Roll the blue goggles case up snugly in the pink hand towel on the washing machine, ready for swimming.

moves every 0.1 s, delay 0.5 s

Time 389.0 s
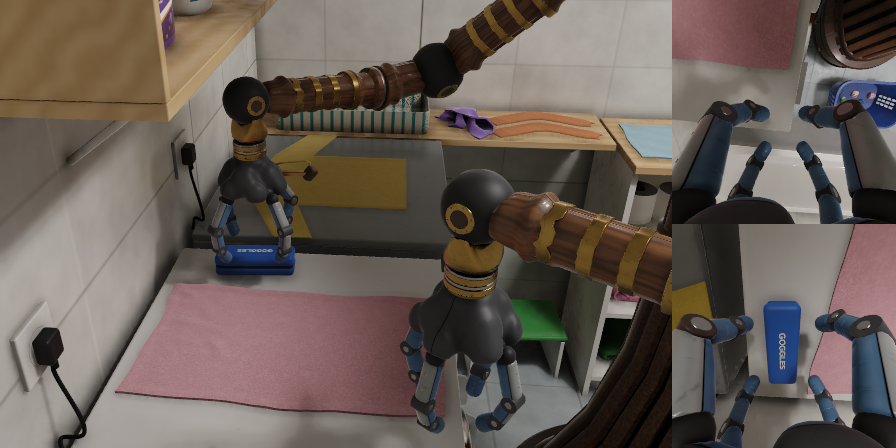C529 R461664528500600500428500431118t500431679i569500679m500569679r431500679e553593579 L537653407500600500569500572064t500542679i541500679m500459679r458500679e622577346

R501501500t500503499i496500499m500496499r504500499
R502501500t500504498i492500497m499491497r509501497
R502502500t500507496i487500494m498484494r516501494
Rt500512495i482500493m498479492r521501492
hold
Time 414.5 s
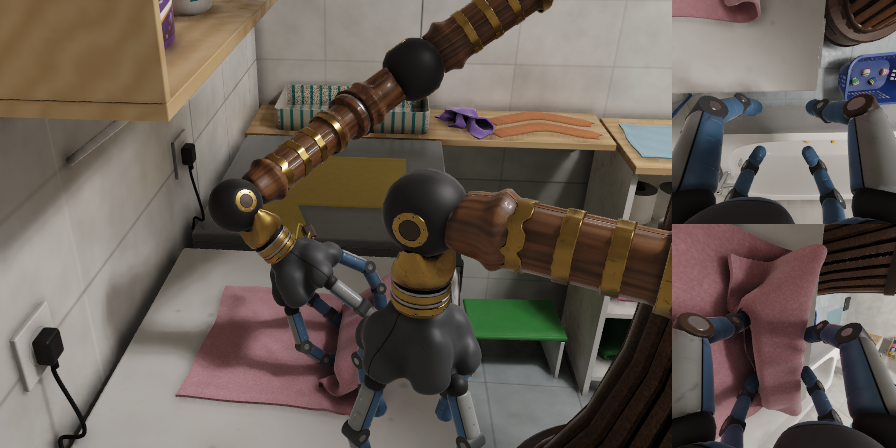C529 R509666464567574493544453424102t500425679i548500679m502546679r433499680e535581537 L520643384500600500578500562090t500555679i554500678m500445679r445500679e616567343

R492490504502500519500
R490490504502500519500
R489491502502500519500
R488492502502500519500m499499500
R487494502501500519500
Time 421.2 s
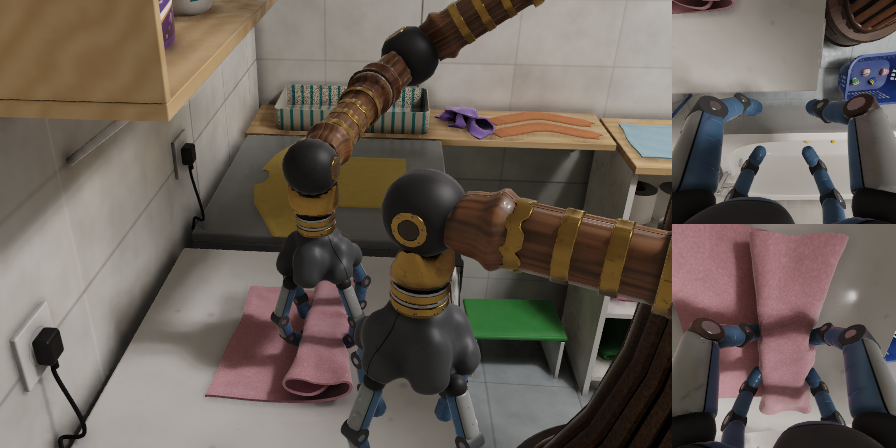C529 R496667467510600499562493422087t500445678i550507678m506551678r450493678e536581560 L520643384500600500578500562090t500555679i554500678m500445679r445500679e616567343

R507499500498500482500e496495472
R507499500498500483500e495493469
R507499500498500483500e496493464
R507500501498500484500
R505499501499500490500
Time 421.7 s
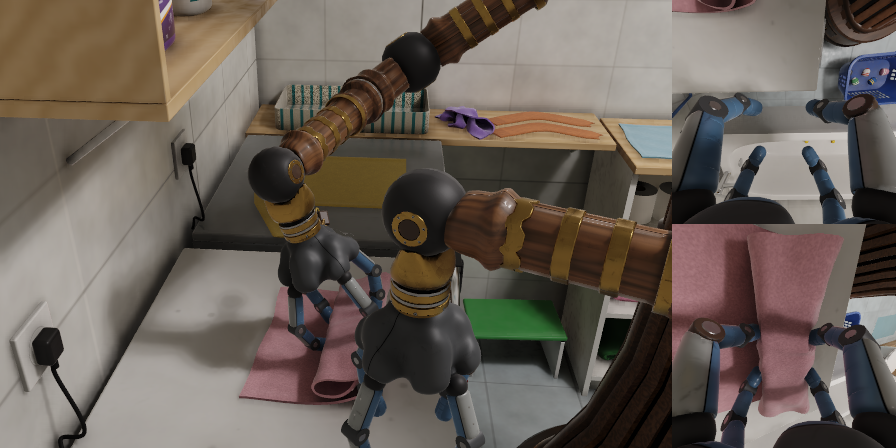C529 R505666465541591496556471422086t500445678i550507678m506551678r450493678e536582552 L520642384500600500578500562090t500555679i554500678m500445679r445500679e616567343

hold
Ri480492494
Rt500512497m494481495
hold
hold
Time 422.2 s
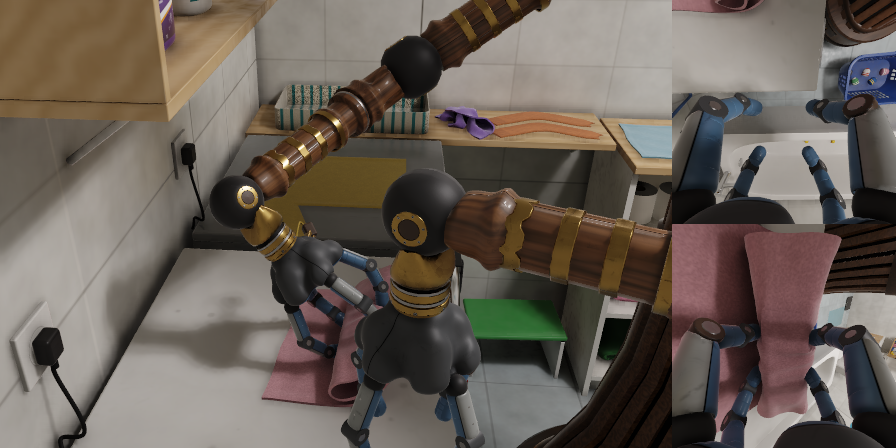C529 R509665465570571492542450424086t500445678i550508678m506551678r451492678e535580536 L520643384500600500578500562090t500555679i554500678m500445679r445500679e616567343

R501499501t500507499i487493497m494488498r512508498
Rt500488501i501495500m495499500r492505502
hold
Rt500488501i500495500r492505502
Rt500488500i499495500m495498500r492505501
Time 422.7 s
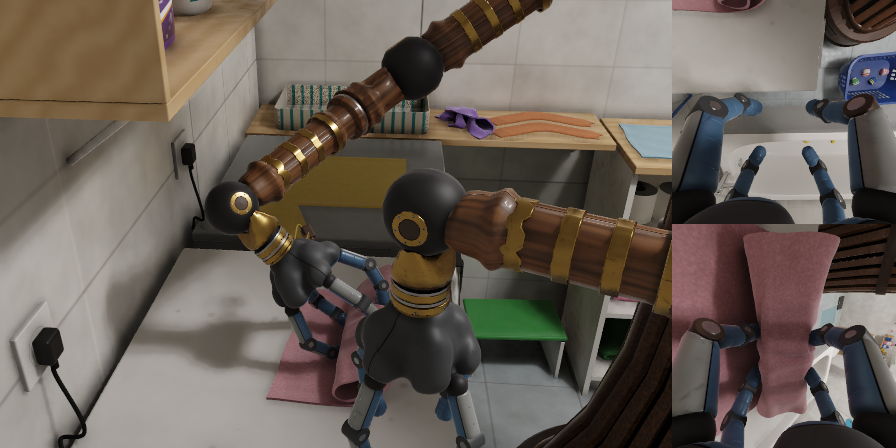C529 R510665465570571492542450424086t500445678i549508678m506551678r451491678e535580536 L520642384500600500578500562090t500555679i554500678m500445679r445500679e616567343

Rt500488500r493506501
Rt500488500r494506500
Rt500490499r494504500
Rt500492499r494503499
Rr494502499
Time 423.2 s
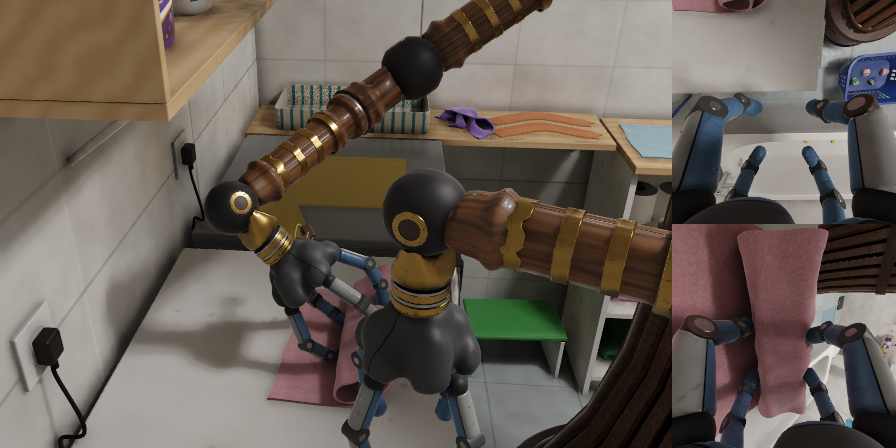C529 R510665465570571492542450424099t500433679i551504679m504552679r442494680e535580536 L520642384500600500578500562090t500555679i554500678m500445679r445500679e616567343

Rt500497500r494501499
Rr494501499
Rr493500499
Rr495500500
R500499502500500501500
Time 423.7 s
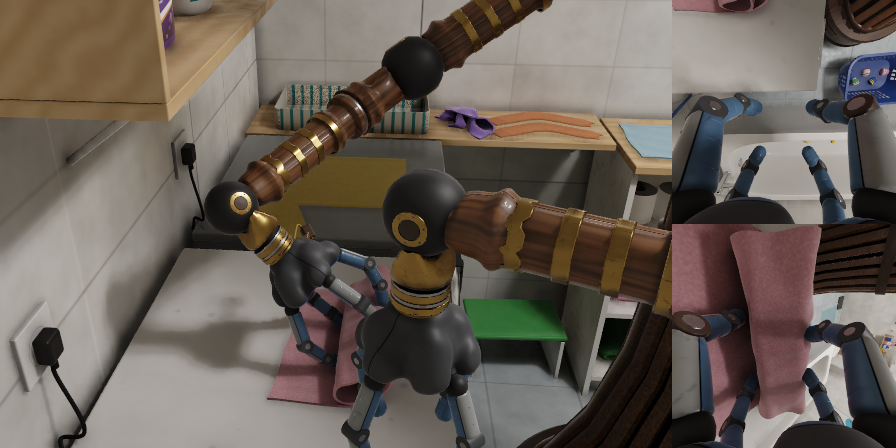C529 R510665464570571492541450424115t500417679i550501679m502552679r432499680e535580536 L520643384500600500578500562090t500555679i554500678m500445679r445500679e616567343

R498496502500500508500
R496492502501500515500
R493490503501500518500
R490490503502500519500
R488491502502500519500e496493520
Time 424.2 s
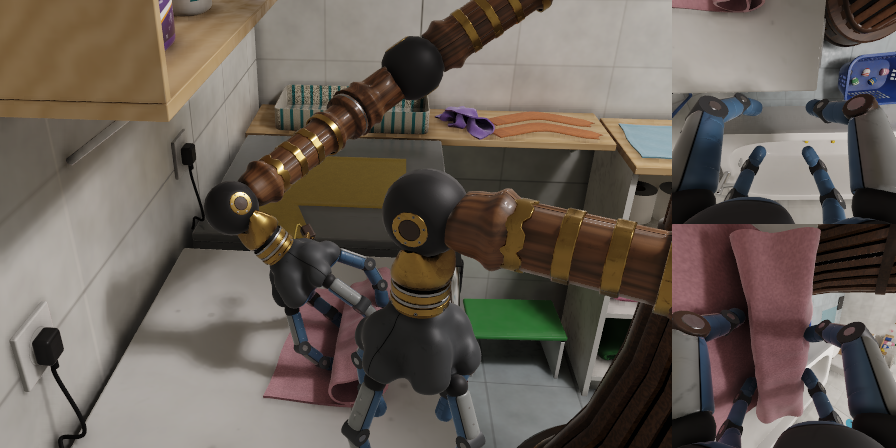C529 R510665464570571492542451424114t500417679i550501679m501551679r424500679e535580535 L520643384500600500578500562090t500555679i554500678m500445679r445500679e616567343

R487492502502500519500
R486494502502500519500
R487495502502500519500
R486496503502500518500
R486498503501500517500
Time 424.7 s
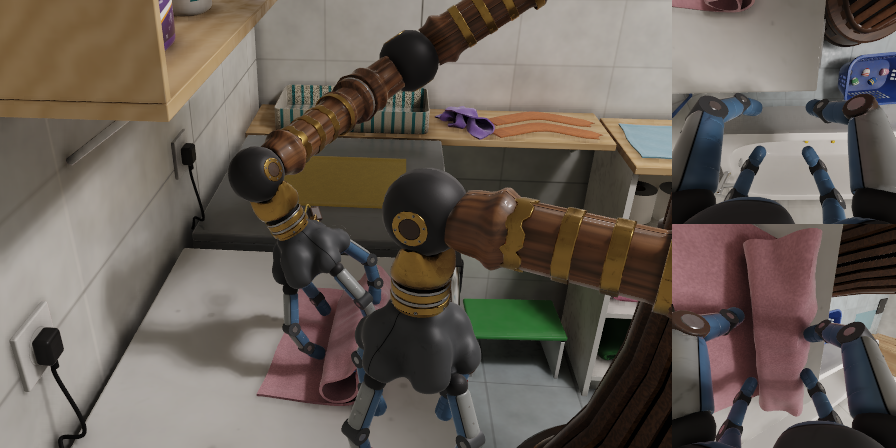C529 R505662465546589495554467422116t500415679i550501679m500551679r423500679e535580550 L520642385500600500578500562090t500555679i554500678m500445679r445500679e616567343

R485499503501500516500
R484498502501500515500
R484498502502500514500e496493501
R483498503502500513500
R482499503501500511500
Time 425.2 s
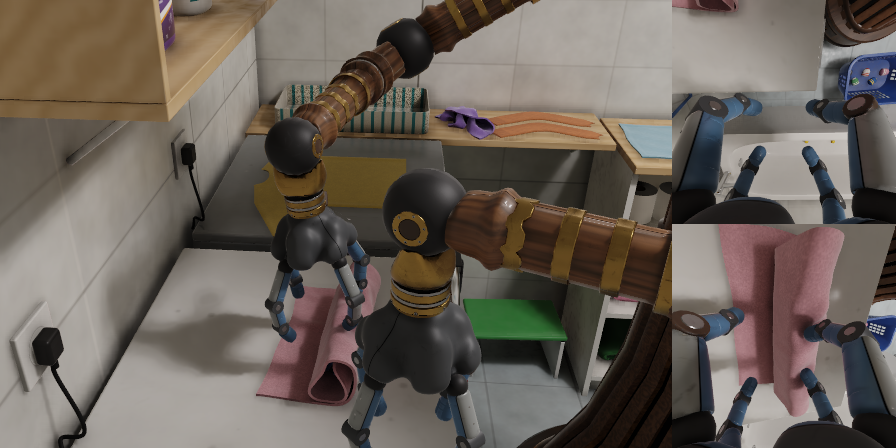C529 R495658466513599499561491422115t500415679i550501678m500550679r423500679e534577559 L520642384500600500578500562090t500555679i554500678m500445679r445500679e616567343

R483501503501500510500
R483502504501500509500
R483502504501500508500
R484503503501500508500
R485503502501500508500
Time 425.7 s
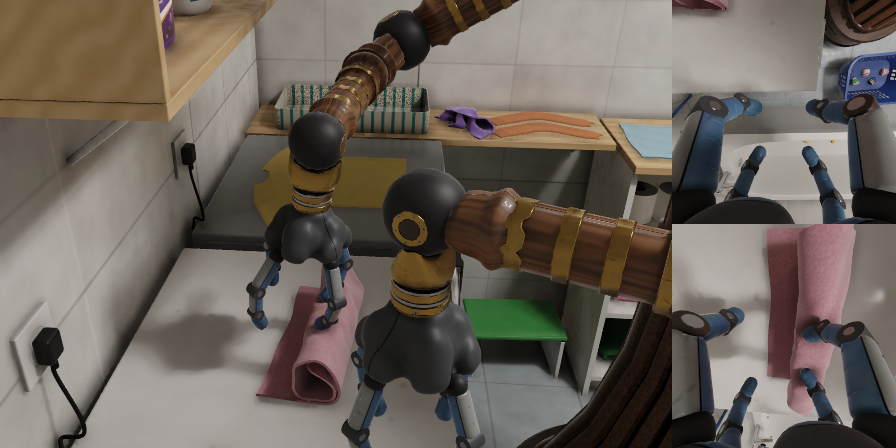C529 R485657467488599502562509422115t500415679i549500678m500550679r423500679e532574563 L520642384500600500578500562090t500555679i554500678m500445679r445500679e616567343

R486502503501500507500
R487502503501500507500
R488502503501500507500
R489501503501500506500
R493500502
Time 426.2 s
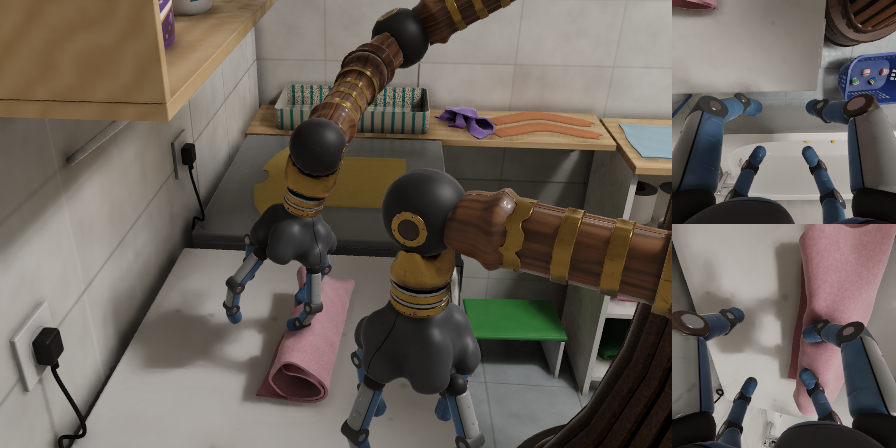C529 R475657469473596503560519422114t500415679i549500678m499549679r423500679e532573563 L520643384500600500578500562090t500555679i554500678m500445679r445500679e616567343

hold
hold
hold
hold
R501485500t500510500i525500500m500526500r502500500e495492499
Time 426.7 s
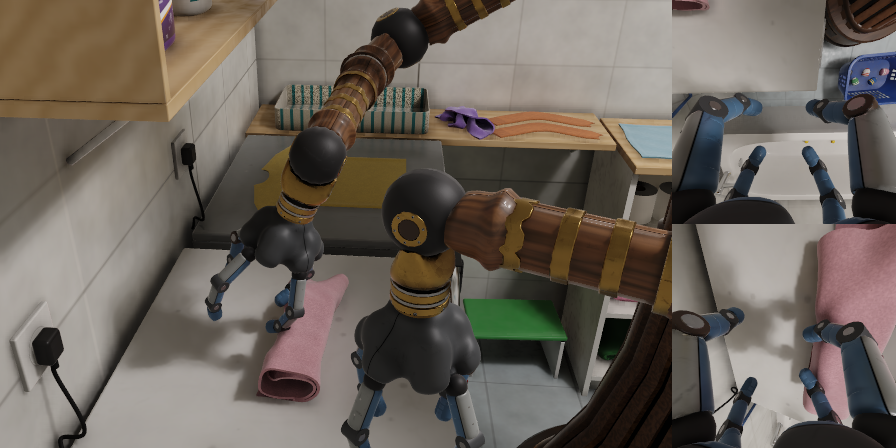C529 R467658470463593505557527423114t500415679i549500679m499549679r423500679e532573562 L520643384500600500578500562090t500555679i554500678m500445679r445500679e616567343

R503473500e493487502
R513472500499501498500r502500500e495490503
R524478499499501496500
R534483497500500494500
R543488495500500492500
R546490495499500491500
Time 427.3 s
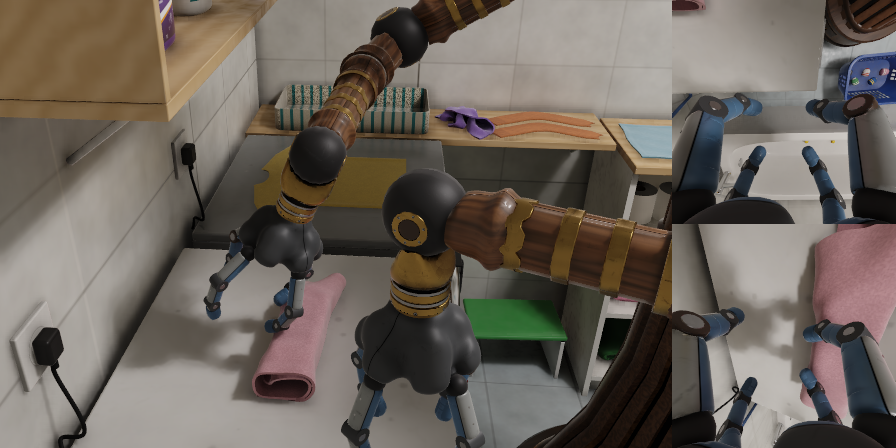C529 R467656470463593505557527423116t500417679i553500679m500553679r423500679e531572562 L520643384500600500578500562090t500555679i554500678m500445679r445500679e616567343

R546490496499500491500
R546490496500500491500e502504498
R547491495500500491500e502504497
R547491495500500491500e503506496
R543491496500500492500e503507496
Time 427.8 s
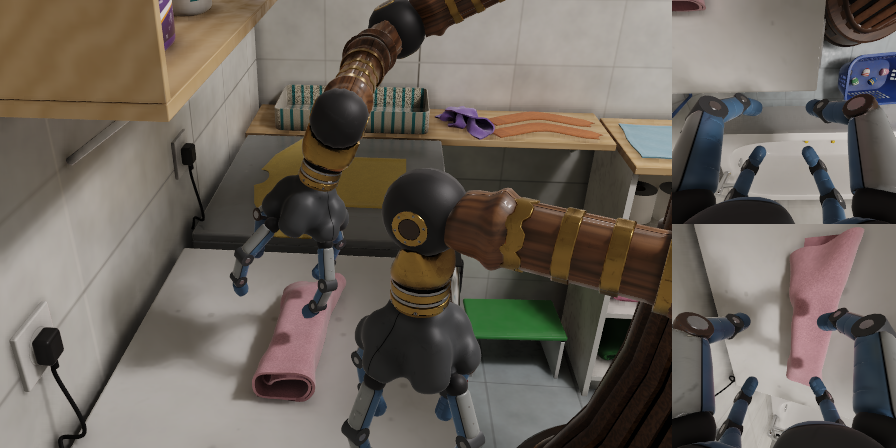C529 R481645468470595503559521422130t500425679i574500679m500575679r425500679e531570566 L520642384500600500578500562090t500555679i554500678m500445679r445500679e616567343

R527494498500500495500
R511498499500499497500
hold
R500500501500500499500
R501500501
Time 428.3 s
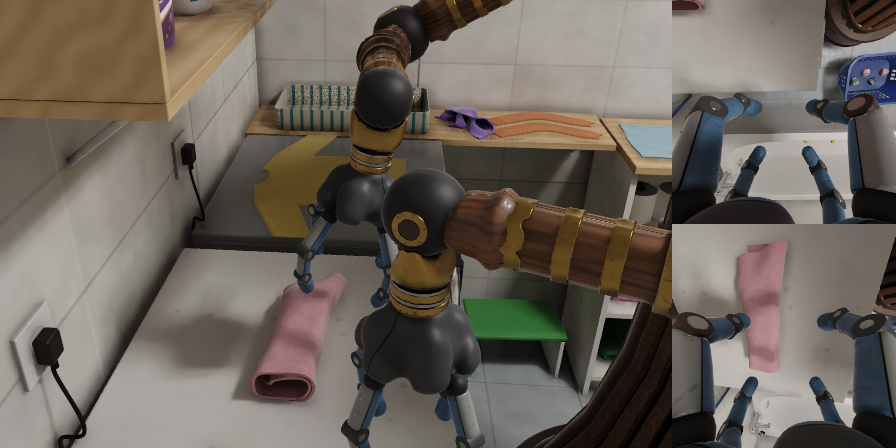C529 R506639465484599502561511421130t500425679i574500679m500575679r425500679e533573567 L520642384500600500578500562090t500555679i554500678m500445679r445500679e616567343

hold
hold
R502500500
hold
hold
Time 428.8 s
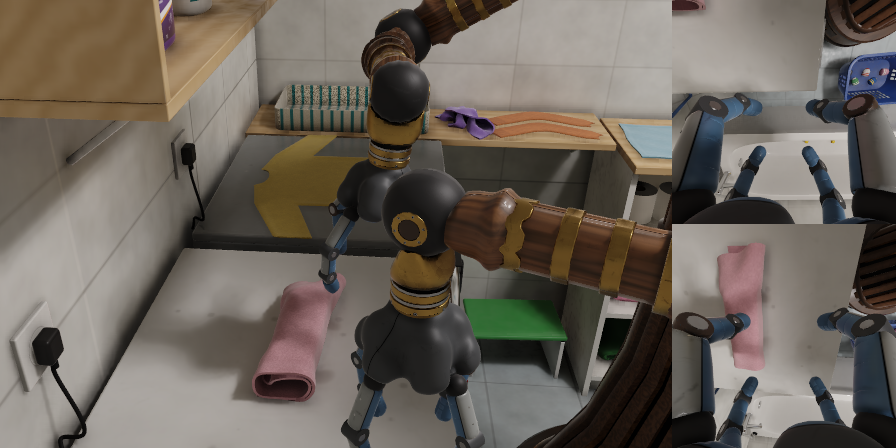C529 R513638464489599501562508422130t500425679i574500679m500575679r425500679e533574567 L520643384500600500578500562090t500555679i554500678m500445679r445500679e616567343

hold
hold
hold
hold
hold
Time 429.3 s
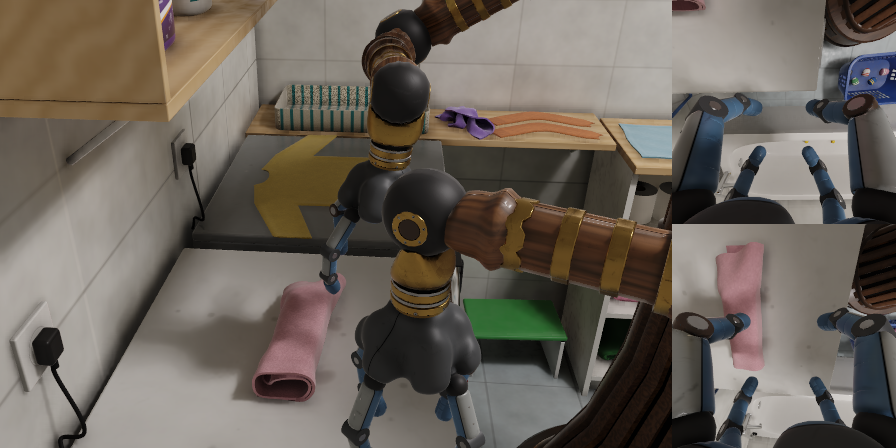C529 R513638464490599501562508422130t500425679i574500679m500575679r425500679e534575566 L520642384500600500578500562090t500555679i554500678m500445679r445500679e616567343

hold
hold
hold
hold
hold
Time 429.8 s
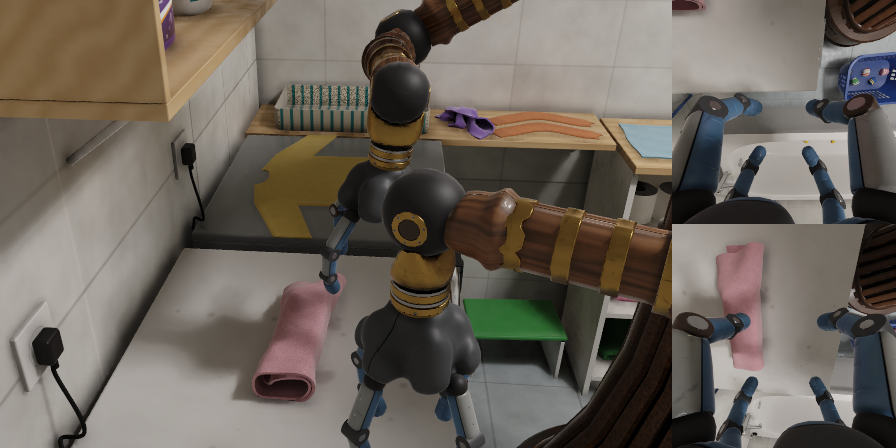C529 R513638464489599501562508422130t500425679i574500679m500575679r425500679e534575566 L520642384500600500578500562090t500555679i554500678m500445679r445500679e616567343

hold
hold
hold
hold
hold
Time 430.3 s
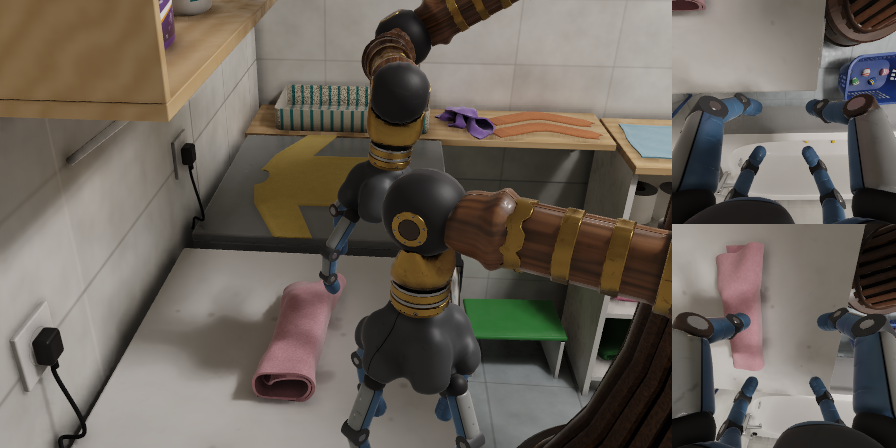C529 R513638464489599501562508422130t500425679i574500679m500575679r425500679e534575566 L520642384500600500578500562090t500555679i554500678m500445679r445500679e616567343

done
